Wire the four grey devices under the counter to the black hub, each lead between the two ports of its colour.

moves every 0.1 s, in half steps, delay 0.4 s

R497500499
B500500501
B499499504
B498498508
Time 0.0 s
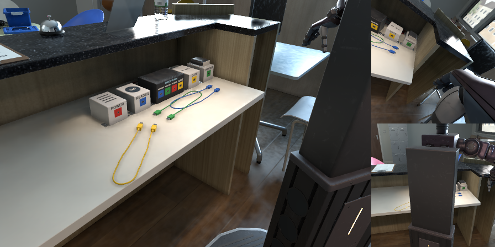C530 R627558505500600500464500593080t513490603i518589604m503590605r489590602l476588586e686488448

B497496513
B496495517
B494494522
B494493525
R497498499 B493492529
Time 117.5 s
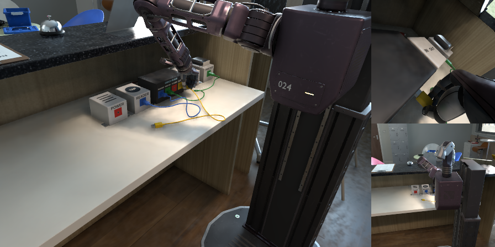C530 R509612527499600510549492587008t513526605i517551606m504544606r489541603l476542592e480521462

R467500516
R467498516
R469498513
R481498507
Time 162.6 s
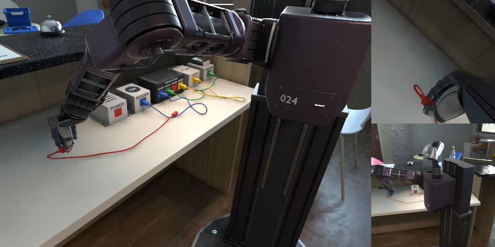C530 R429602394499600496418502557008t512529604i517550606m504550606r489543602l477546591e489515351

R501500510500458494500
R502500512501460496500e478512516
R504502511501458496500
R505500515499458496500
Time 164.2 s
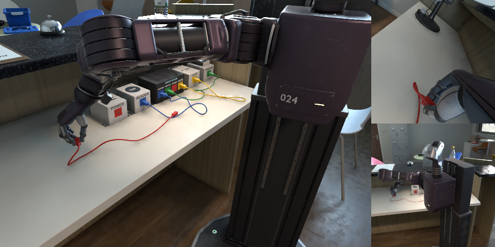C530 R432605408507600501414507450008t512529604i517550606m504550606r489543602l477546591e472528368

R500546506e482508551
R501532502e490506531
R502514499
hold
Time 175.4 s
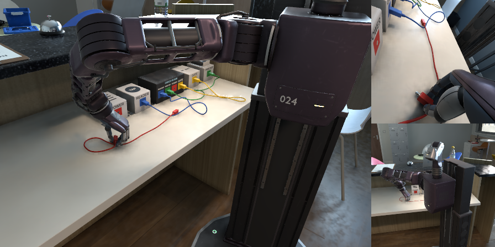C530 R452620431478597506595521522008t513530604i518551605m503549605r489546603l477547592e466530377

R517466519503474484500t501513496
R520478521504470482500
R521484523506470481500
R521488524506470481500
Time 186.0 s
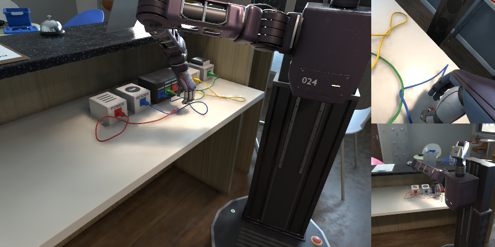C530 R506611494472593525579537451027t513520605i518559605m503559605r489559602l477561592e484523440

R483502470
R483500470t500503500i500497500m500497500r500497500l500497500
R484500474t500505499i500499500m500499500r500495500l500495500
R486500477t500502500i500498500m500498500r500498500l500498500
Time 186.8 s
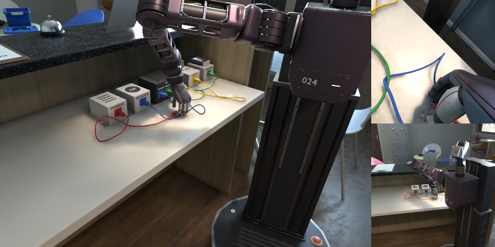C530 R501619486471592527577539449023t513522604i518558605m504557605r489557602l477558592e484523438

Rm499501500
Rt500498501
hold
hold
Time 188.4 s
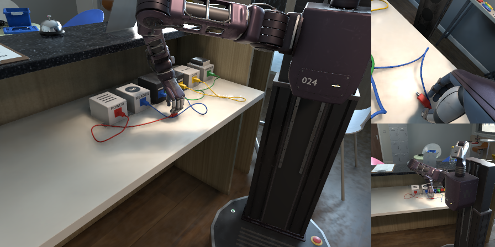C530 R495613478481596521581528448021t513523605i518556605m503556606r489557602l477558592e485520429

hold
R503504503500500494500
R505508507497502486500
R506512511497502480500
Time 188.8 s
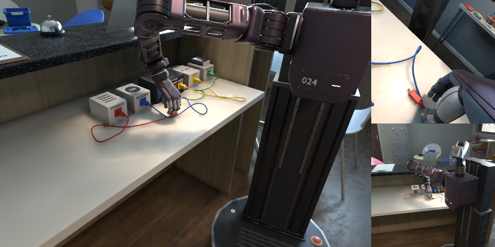C530 R493613474488598518583520447021t513523605i518556605m503556606r489557602l477558592e485521428

R506512513497502480500
R508514510498502482500
R506516506497502484500e495520534
R503518503495502487500e496512537
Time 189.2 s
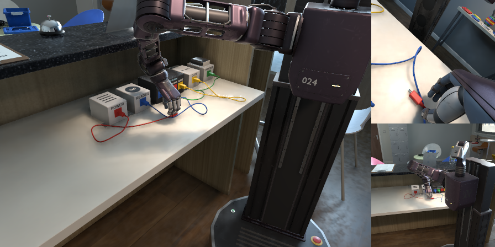C530 R494613475492598517583516447021t513523605i518556605m503556606r489557602l477558592e485523429

R501518502497502491500e497508535
R501514502497500492500e498508526
R500510500497500497500e499506522
R502506499e500502517
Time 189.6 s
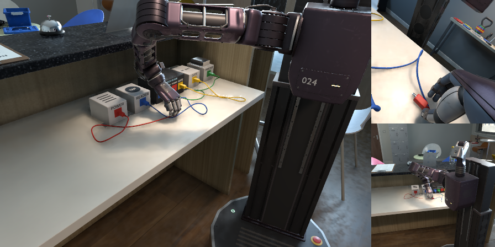C530 R495616477505599515584504445021t513523605i518556605m503556606r489557602l477558592e484528434

hold
R502498499500500500500
hold
hold
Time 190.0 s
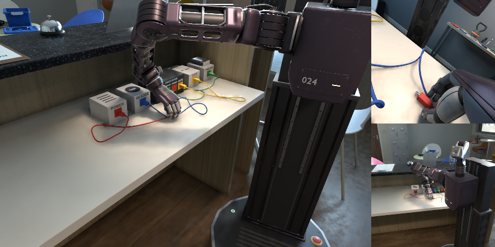C530 R495620477511599512583497445021t513523605i518556605m503556606r489557602l477558592e484530440

hold
R502500499
Rt500505500i500496501m500494500r500495500l500495500
hold
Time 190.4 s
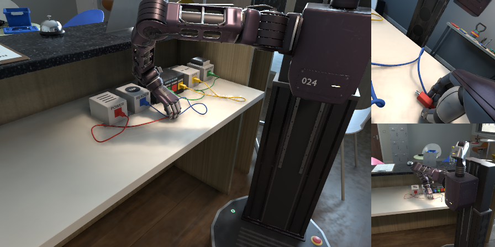C530 R495620477511599511583497445021t513523605i518556605m503556606r489557602l477558592e484529440

Rt500505500i500495500m500494500r500495500l500495500
Rt500505500i500493500m500494500r500495500l500495500
Rt500501500i500493499m500494499r500495500l500495500
Rt500500499i500498499m500493499r500495500l500495500
Rm500493499r500495500l500495500
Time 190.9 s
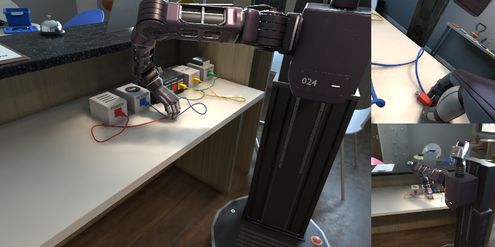C530 R495620477511599511583497445013t513527605i518553606m503551606r489553602l477554592e484529440

Rm500493499r500495500l500495500
Rm500492499r500495500l501494500
Ri500499500m501496498l501497500
Rt500508498i500496499m501496497r500497500
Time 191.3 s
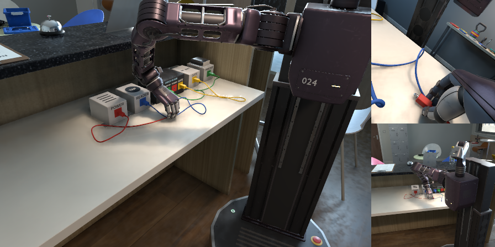C530 R496620477511599511583497445010t513525605i518549606m503547606r489547602l476548592e484529440

Rt501514496i499493498m501494496
Rt501517495i499492497
Rm501493497
Rl500499500
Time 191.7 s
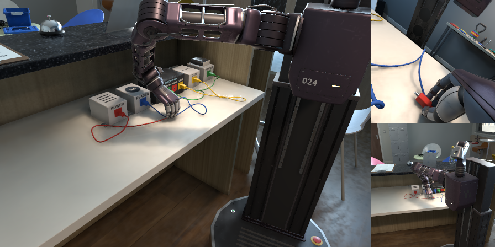C530 R496620477511599511583497445009t513525604i518549605m503545607r489541602l477542592e484529440

Ri500491497
hold
hold
R507494495503498503500
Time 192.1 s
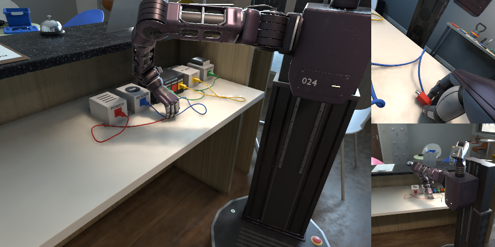C530 R495620477511599511583497445006t514528604i517549605m503545606r489541603l477542592e484529440

R510484492505494509500
R514476491506490511500t500514496i499492498r501498499
R516472492506486511500t500511497i499493498l500499500
R516472497505482509500t500512497
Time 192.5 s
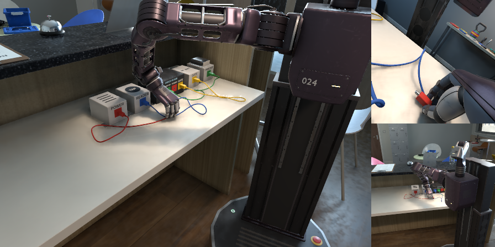C530 R496620477511599511583497445006t514527604i518549605m504544606r489541603l477541592e484529440

R515474501502478506500r500498500
R516476503499474503500
R516478503498474501500
R515478506497474499500
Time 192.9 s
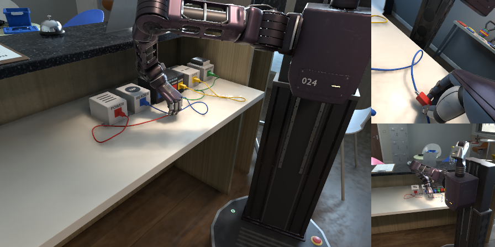C530 R498615476503599516587505452007t514527605i517549606m504544606r490540602l477541592e484525434

R515478507497472499500
R515478507497470499500
R515480507497470499500
R513482506499476498500
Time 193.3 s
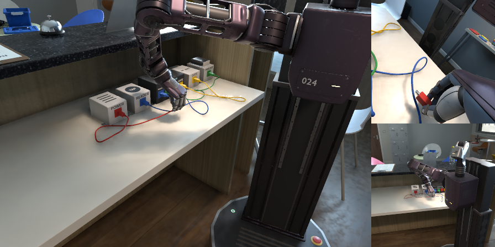C530 R500611477498599515594507467006t514527605i517549606m504544606r489539603l477540592e486520429

R510486505499482498500
R505492502499490498500
hold
hold
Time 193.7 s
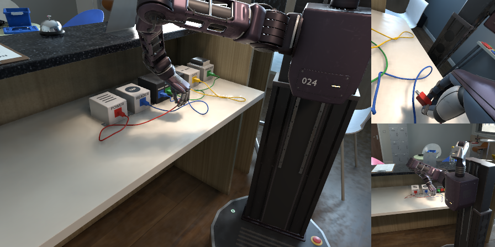C530 R503607478496599513599506486006t514527605i517549606m504543606r489539603l477540592e487517426

hold
R507500508499490498500
R511498519497476497500
R515498531494462496500
R516496539494452494500
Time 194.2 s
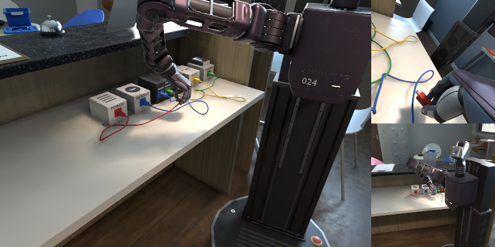C530 R504605479496599512600505492006t514527605i517549606m504543606r489539603l477540592e487516425

R519496548495444491500
R520496552496440489500
R522496552496438489500t499514495i500492497m500493497
R522496552498436488500t500515495i500491497
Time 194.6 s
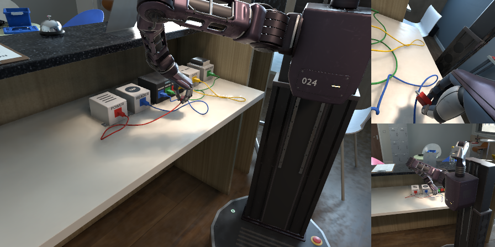C530 R505605482496599509600503506006t514527605i517549606m504543606r489539603l477540592e487515426

R520498550499436490500t500517495i500490497
R518500551500438489500t500517494m501493497
R513504549500444489500t500518494
R508508542503454490500i499489496m501492496
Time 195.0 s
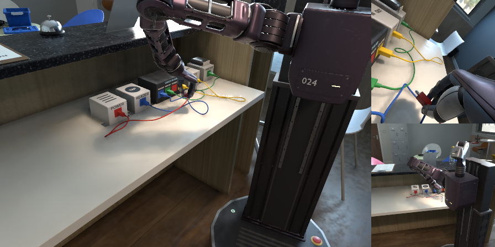C530 R509605492501600505589497545006t514527605i517549606m503543606r489539603l477540592e487515430

R499514532502472495500t500516495i499490497
R490520520502488499500t499514496i499491497m500493497
R489514512
R495506504m500493497
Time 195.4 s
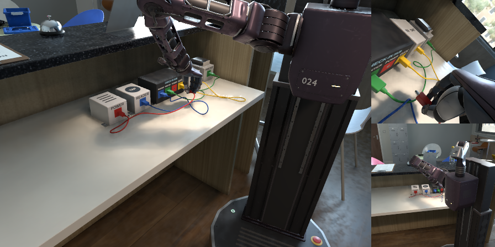C530 R513605502506600505562492578006t515527605i518549606m504543607r489539603l477540592e486514436

R502500499500500500500
hold
hold
R492504513
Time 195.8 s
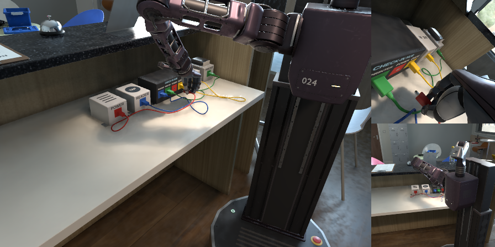C530 R512609507508599507551490585006t514527605i518548606m503543607r489538603l477540592e485518440

R483510529503500501500
R475514543
R470512542501498502500
R471506533501498502500
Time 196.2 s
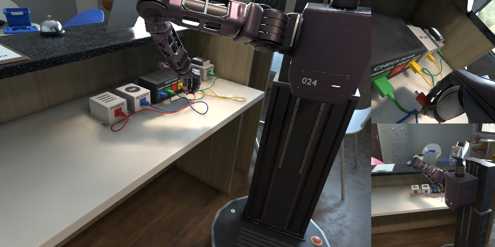C530 R512609507508599506551490585006t514526605i518548606m503542607r489538603l477540592e485518440

R477502521t500517495i499491497m501493497
R484500514t499515496
R488498508
R492498507
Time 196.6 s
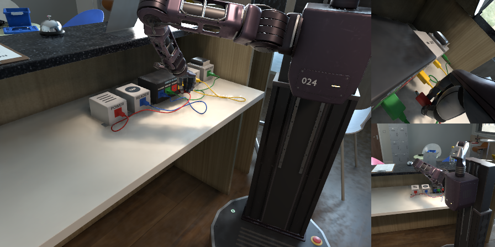C530 R506611516507599507551490586006t514526605i518548606m503542607r489538603l477540592e485522445

R493498505
R495498504t500517495i500490497m501492496
Rt501519494
Rt501520493i500489496m502491496
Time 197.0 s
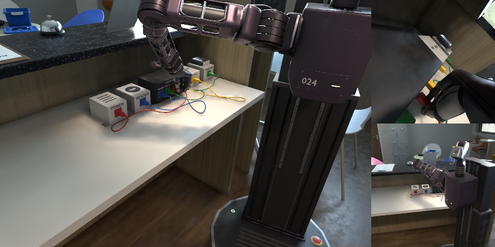C530 R503612519507599508551490586006t514526606i517548606m503542607r489538602l477540592e485524447

Rt502521493i499488496
hold
R492500503
R487500506
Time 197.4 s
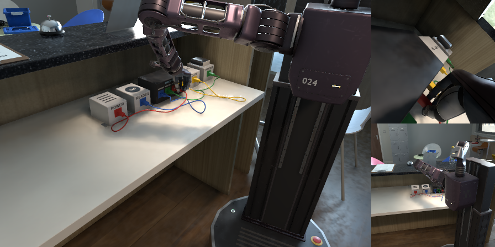C530 R503612519507599508551490586006t513526606i518547606m502542607r489538602l477540592e485524447

R484498508
R481498511
R477498512
R471500514
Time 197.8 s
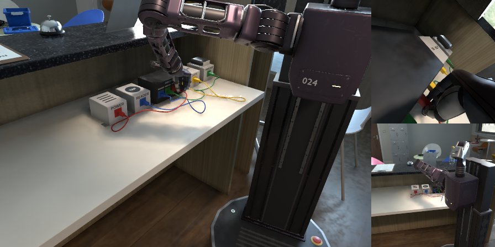C530 R503612519507599507551490585006t513526606i517547607m504543608r489538602l477540592e485524447

R467500516
R469500515
R467500516
R467500516
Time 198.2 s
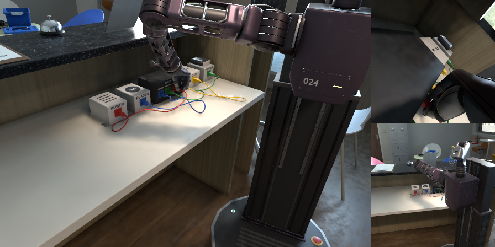C530 R501611521508599507551490585006t512526606i517547607m504543608r489538602l477540592e485525448

R485500505
R499500496
R507500491
R514500487
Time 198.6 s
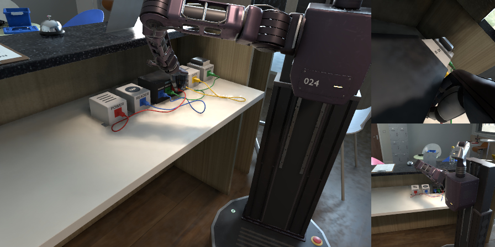C530 R500611521508599507552490585008t508525605i517547607m504545609r489538602l477540592e485526449

R516500486
hold
hold
hold
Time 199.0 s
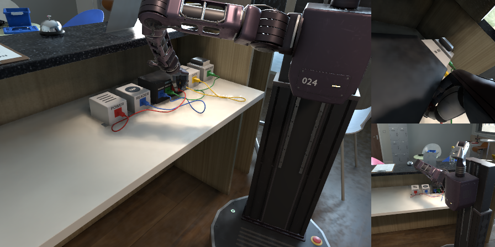C530 R500611521507599508551490586008t510525606i517547607m504545609r489538602l477540592e485525448

hold
R503498497t499516495i500490496m500493496
R503496497t499505499i500497499m500498499
R510482492t500499500i500501500m500501500r500501500l500501500
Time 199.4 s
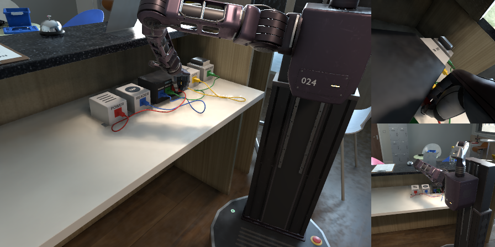C530 R501612520506599508551490586006t515527606i518548607m504543608r489538602l477540592e484524447

R521464480t500497500i499503500m501503500r500504500l500504500
R525448457t499495500i499505500m501505500r500506500
R526444434t498487499i499515499m501516499r500519500l500520500
R519448413t498478498i500522498m500524498r499528501l500524501
R511456405t498486499m499519498r500522500l499522500e519464402
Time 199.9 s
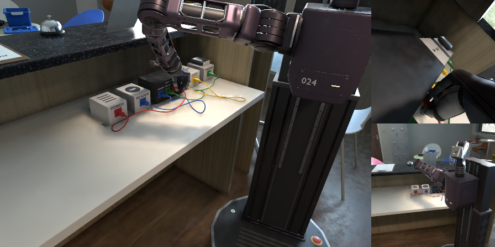C530 R502611520507599508551490586008t516526606i518549607m504543608r489538602l477540592e485523447

R507464398m499514498l500515499
R506468396i500503500r501507499
R506470396m499503499l501505499
R506470396
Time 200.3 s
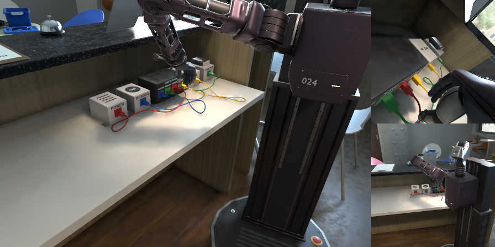C530 R506600508506599508550490586035t514513605i517563606m505559607r489557603l476558593e487512436

R506472401i500499500
R505476409
R501480430
R503486453
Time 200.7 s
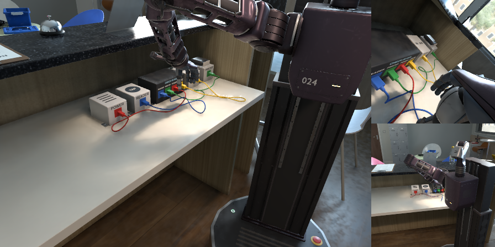C530 R507594488506599508550490586054t513506605i518573605m504572605r490571602l476573592e493506414

R500494477
R501498491
hold
hold
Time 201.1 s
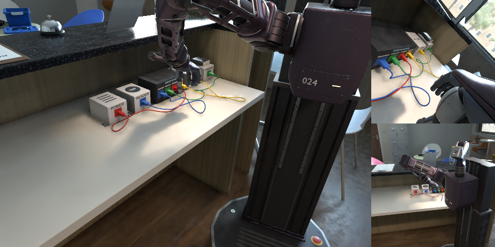C530 R507589470507599508551489586053t513506605i517572605m503572605r490572602l477574592e504503396

R485504486499502503500t500505500i500494500m500494500r500494500l500494500
R463512473499504503500t500511500i500488500m500488500r500488500l500488500e504522482
R441518457499506504500t499511500i500488500m500488500r500488500l500489500e505534473
R427524449499506504500t499509500i500495500m500495500r500495500l500496500e502540476
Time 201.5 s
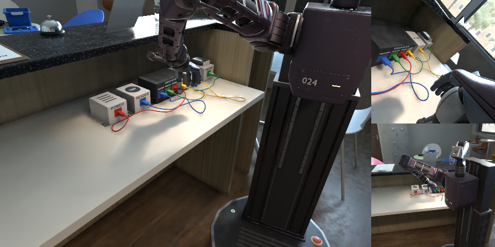C530 R507588467507599508551490586053t513506605i517572605m503572605r490572602l477574592e507502394

R419528443498508507500t500504500i500497500m500497500r500497500l500497500e497540484
R413530445498508507500t500500499i500499500m500499500e490542491
R411532451498508507500t501505499i500496500m500497500e483546500
R410536459498506507500t500501500i501500500m500501500e474554509
